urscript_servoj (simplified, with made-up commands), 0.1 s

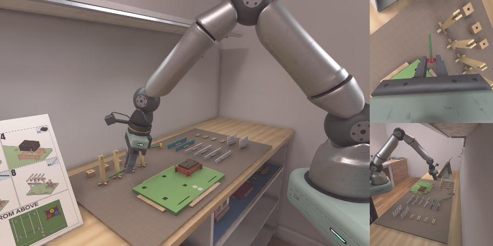R joints 24 37 3 101 3 25 -37, 597 -207 880, 29 -6 -95, 21 -97 13, 20. Torso joints 502. Base. Camera 521 447 1202, -15 -95 -27, -99 15 0
servoj([0.4155, 0.6417, 0.0525, 1.7620, 0.0486, 0.4387, -0.6496])
rq_move(208)
set_torso([0.502])
set_base([0.000, 0.000, 0.0000])

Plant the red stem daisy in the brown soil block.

servoj([0.2722, 0.6154, -0.0968, 1.7561, -0.1037, 0.6189, -0.5919])
rq_move(209)
